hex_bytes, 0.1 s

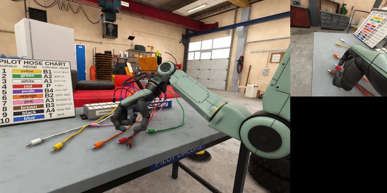R -45 211 463, -3 92 -39, -100 0 8, 11, tips 22 35 129, 23 78 130, 8 53 89, -13 49 80. Camera 1100, 1 18 98, 100 -4 0

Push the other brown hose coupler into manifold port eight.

8617FF8A37FB801816E70800800800800800800800800800800800800
